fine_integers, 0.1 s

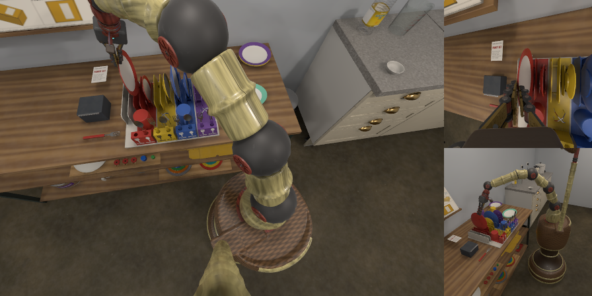R 781 275 293, 33 25 -91, -19 -93 -33, 3. Base. Camera 32 168 833, 36 -18 -92, -44 -90 0
78136,27530,29252,-27867,3485,-4309,275,0,0,0

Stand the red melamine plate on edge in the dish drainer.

78217,27234,26919,-27725,3436,-4366,0,2,-5,0
